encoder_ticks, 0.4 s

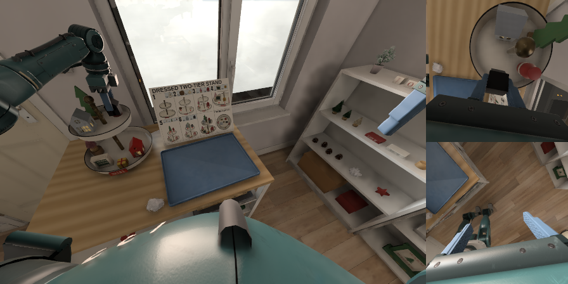R joints 130 73 -94 115 -63 115 -132, 328 -332 425, 0 0 -100, 0 -100 0, 110. L joints 94 48 -83 57 78 -105 119, 552 454 288, -7 16 -99, 93 38 0, 37. Torso joints 471. Base. Head 6 46. Camera 110 9 580, 69 7 -72, 11 -99 0
3530,2876,976,3358,1331,3357,547,110,3114,2597,1106,2699,2937,857,3403,37,471,0,0,2048,2117,2569

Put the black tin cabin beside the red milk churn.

3529,2877,975,3358,1330,3357,546,110,3113,2565,1102,2613,2917,870,3390,27,471,0,0,2048,2116,2568
